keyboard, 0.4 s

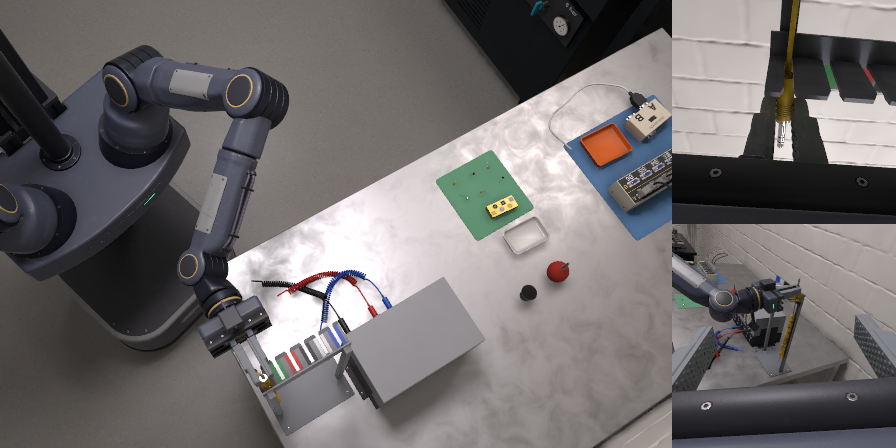R -542 956 210, 100 7 -3, -1 -30 -95, 110. L -74 1084 140, 50 -18 -84, 86 0 51, 12. Base. Camera 1444, 4 94 35, 100 -4 0

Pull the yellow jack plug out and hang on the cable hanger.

L> z18
